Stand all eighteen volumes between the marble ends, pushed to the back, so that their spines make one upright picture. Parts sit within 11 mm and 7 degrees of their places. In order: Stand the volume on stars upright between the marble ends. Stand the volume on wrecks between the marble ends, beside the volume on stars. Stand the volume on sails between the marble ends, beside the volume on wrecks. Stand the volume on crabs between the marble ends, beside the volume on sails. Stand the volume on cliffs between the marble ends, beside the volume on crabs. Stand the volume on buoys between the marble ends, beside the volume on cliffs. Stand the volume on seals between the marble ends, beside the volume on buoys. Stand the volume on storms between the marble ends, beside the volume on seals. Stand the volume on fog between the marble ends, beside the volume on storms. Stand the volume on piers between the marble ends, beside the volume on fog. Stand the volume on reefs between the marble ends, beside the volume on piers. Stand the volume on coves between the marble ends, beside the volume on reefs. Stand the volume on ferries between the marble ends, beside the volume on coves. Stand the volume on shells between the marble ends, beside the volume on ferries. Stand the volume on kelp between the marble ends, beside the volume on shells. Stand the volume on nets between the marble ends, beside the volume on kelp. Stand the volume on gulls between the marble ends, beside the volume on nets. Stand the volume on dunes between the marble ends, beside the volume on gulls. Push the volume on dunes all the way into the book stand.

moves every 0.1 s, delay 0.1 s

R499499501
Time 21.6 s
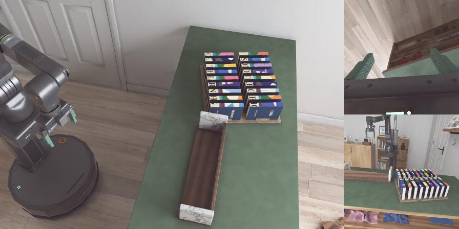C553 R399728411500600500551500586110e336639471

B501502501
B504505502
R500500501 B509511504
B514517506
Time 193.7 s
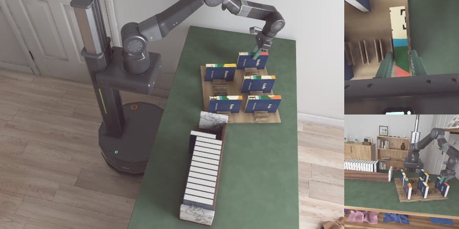C553 R612791577472596500500500600033e545693578

hold
hold
hold
R499499499500500500467
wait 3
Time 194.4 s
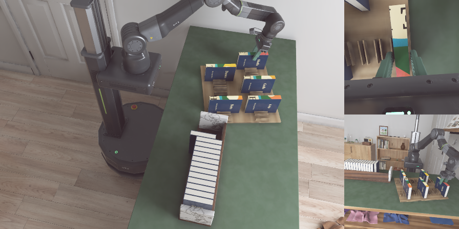C553 R612791577472596500500500600033e545693578

hold
hold
R498497500
R498487500
R498474499
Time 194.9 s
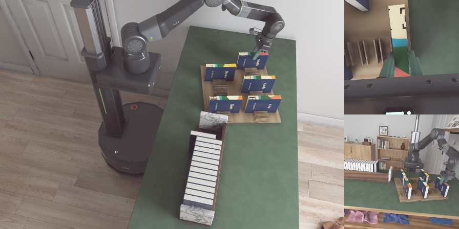C553 R612791577472596500500500600024e545693578

R495459497
R490450495
R485446491500500499500
R480450486500500497500
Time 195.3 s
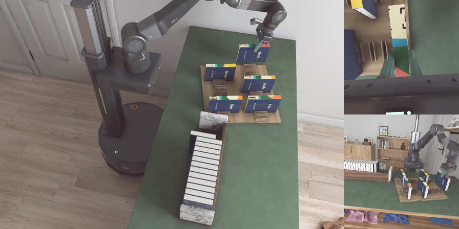C553 R609774576473596500500500600024e540684577

R475456477500500495500
R473463470499501493500
R472473463499501490500
R471482458499501488500
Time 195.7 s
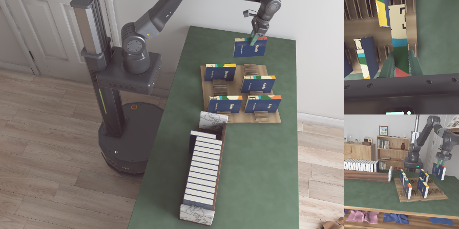C553 R599757566482598499501501600024e526666571

R471487455499502487500
R471489455498502487500
R471490455498502487500
R471489455498502487500
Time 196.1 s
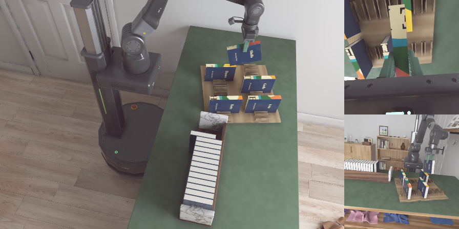C553 R587752547501600497503503600024e507651563

R471489455498502487500
R471489455498501487500
R471489455499501487500
R471488455499502487500
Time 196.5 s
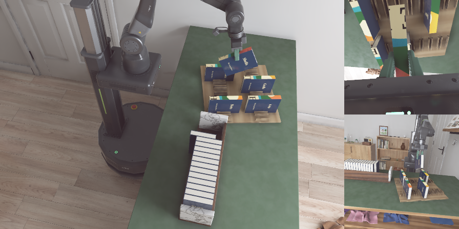C553 R574748527521598495506504600024e490643557

R471488455498502487500
R471489456498502486500
R470490456498502486500
R470490456498502486500
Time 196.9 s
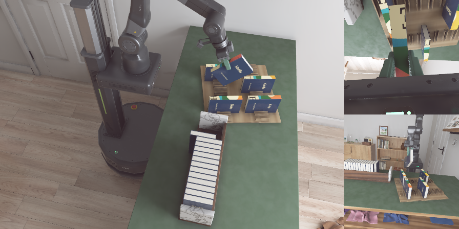C553 R562744508541591492510504599024e475639553

R469493456498502486500
R469497456498502485500
R468501458498502484500
R467505460498502484500
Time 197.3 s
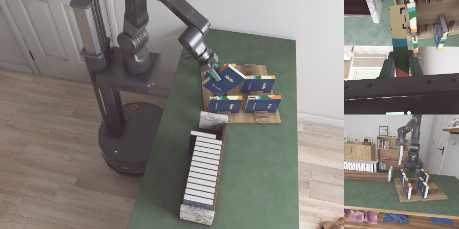C553 R549742489559580488513505599024e466637551

R467509462498502484500
R468513464498502483500
R468518466498502482500
R467521468498502481500
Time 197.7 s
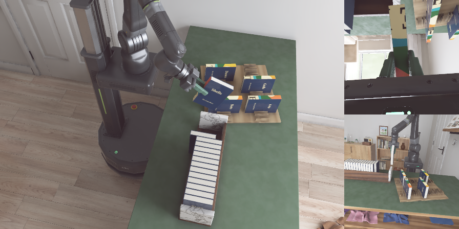C553 R534747473577562484517503598024e464638541

R467524470497503481500
R468527471497503482500
R474533473498502485500
R480539476498501487500
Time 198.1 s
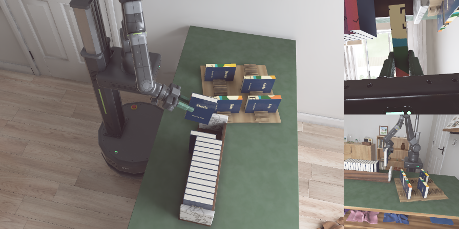C553 R520759460590539479522501598024e461647513

R488544480499501491500
R494547482499501495500
R500544486
R502538489500500499500
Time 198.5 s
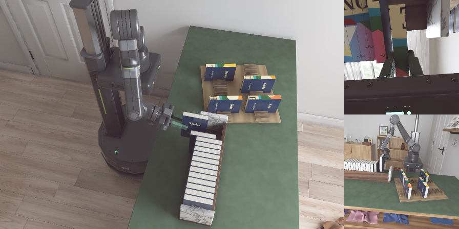C553 R516778451593529478523500597024e457667485

R502523494500500499500
R501510498
hold
hold
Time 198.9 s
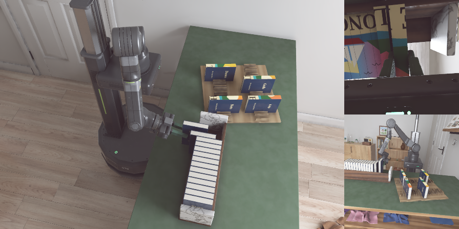C553 R517787448593528478523500597024e458677476

R500499501
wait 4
R500498502
hold
hold
R500499501
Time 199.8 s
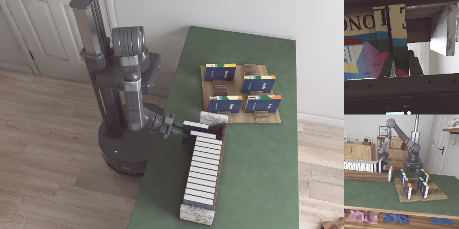C553 R517787448593528478523500597024e458677476

hold
R501502498499500499500
R503506492499501499500
R507507489
R511504492499501499500
R513502495
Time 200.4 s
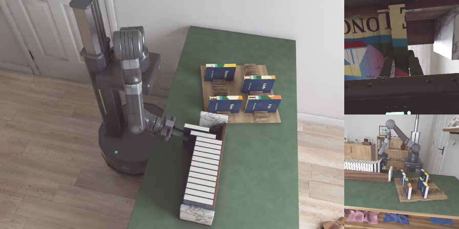C553 R518790445593528477524501597024e459680474

R515501495
R514501495
R512501496
R509501497
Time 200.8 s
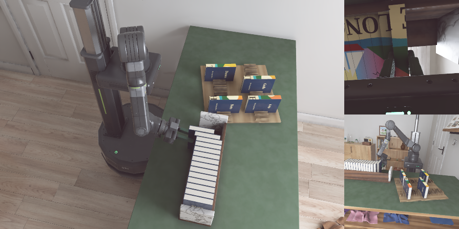C553 R524791444594527478523500597024e463682473

R505500498
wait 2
R502501498499502501510
R502501498499502501509
hold
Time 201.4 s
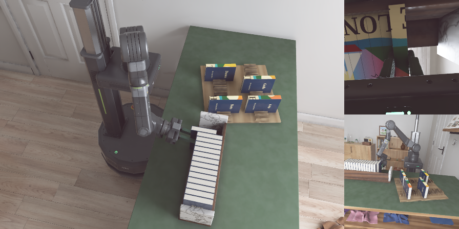C553 R526791443594527478523500597024e465682473

hold
hold
R502500501500501500500
R496497502500500501500
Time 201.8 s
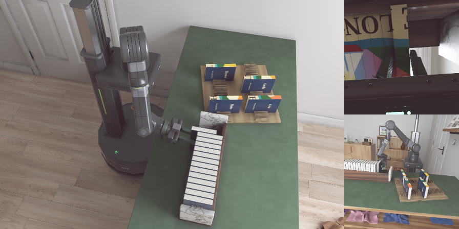C553 R526791443593527476524501597033e465682473

R486493504500500502500
R475486507500499504500
R468479510501499506500
R474469513501499509500
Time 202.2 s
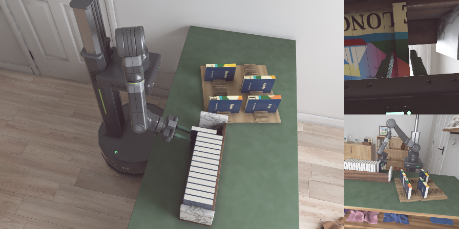C553 R518787444592531477524502597033e461678476

R488460516502498513500
R505456519502497516500
R520458523502498517500
R531463525501498515500
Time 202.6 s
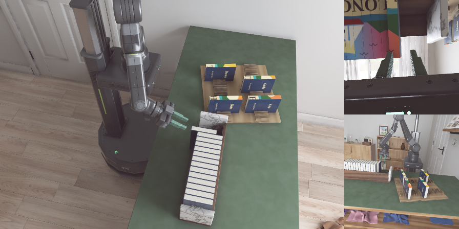C553 R515770451585549481521503598033e460657496

R537467525501498513500
R539471525502498513500
R541474526502498513500
R543478526501498514500
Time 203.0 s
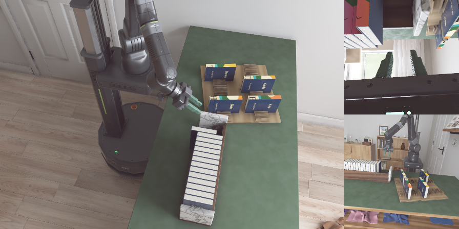C553 R531757462574566484517504598033e468644522

R545483526502498515500
R546488526502498515500
R547494525501498516500
R547500524501498516500
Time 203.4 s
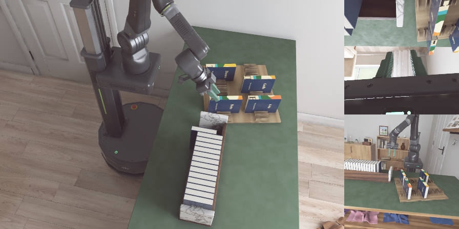C553 R551750472558581489512505599033e475641536

R547507524502498517500
R546513523502499517500
R545518521502498517500
R544521520502498517500
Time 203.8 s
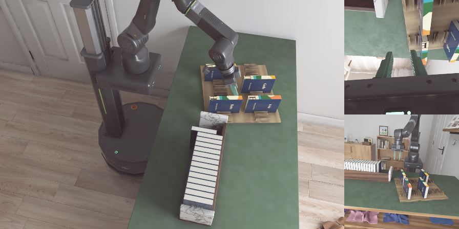C553 R572754482536593492508505600033e491646537

R544523520502498517500
R543523520502498516500
R543523519502497516500
R543522519502497517500
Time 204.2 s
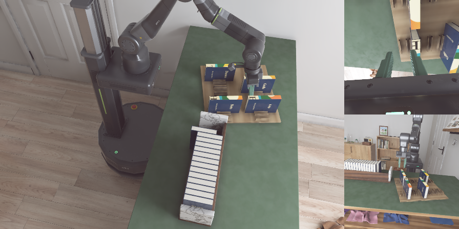C553 R591764490511599496504503600033e513659536

R544522520502498517500
R539518517502498515500
R531513513501498511500
R520506508501499507500
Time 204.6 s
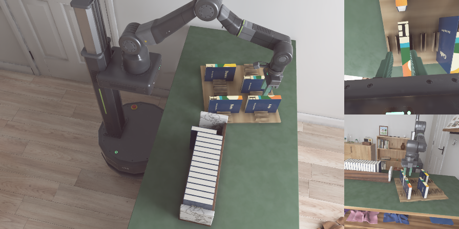C553 R609773497487599499500501600033e536681536

R508502504
hold
hold
hold
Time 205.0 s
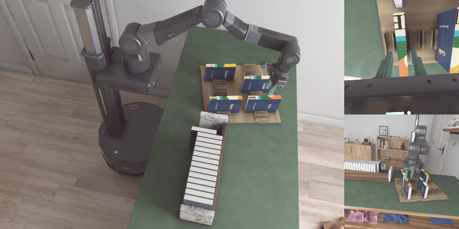C553 R613774498483598500499500600033e542690536

hold
hold
R499499499
hold
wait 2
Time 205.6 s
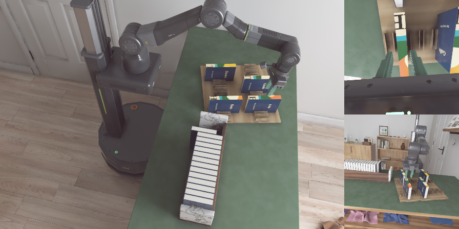C553 R613774498483599500499500600033e542690536

R498512501
R497526501
R497533501
R499530500
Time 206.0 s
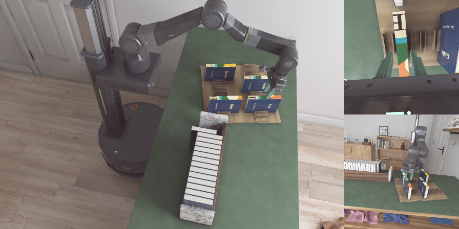C553 R612782498483599500499500600033e543692536

R499524500
R499518500
R499508501
R499502501
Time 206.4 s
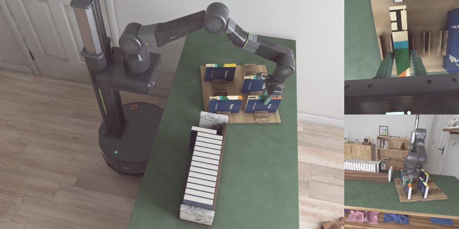C553 R612791498483599500499500600033e545697535

hold
hold
R499499500500500500467
hold
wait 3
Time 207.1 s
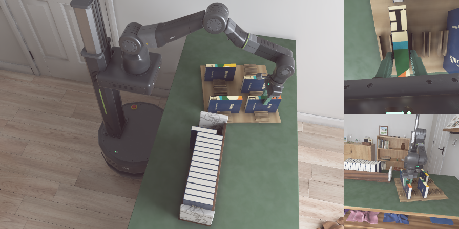C553 R612791498483599500499500600025e546697535

hold
R499497500
R499488500
R499475500
R499460496499501496500
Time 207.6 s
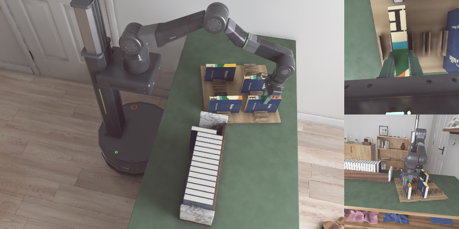C553 R612790498483598500499500600024e545696535

R498450491499501492500
R494448486499501487500
R488452483498502484500
R478459482498503482500
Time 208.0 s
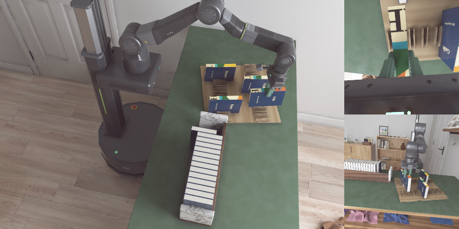C553 R611772494494600499501501600024e537682535

R468467482498502482500
R460476482498502482500
R455481483498502483500
R453484484498502483500
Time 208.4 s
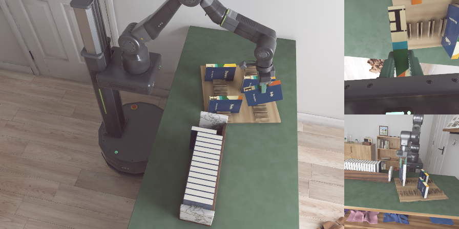C553 R599758487521598495505504600024e516661535

R452485485498503483500
R452485484498503483500
R452485484498502483500
R451488484498502482500
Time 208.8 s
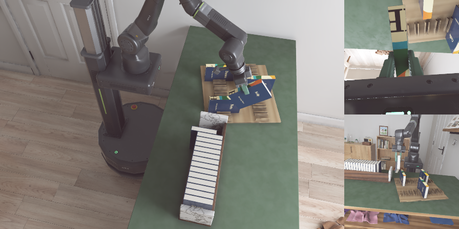C553 R581753481543590492509505599024e494648536

R451491484498502482500
R451494484499502482500
R451497484499502482500
R451500484498502482500
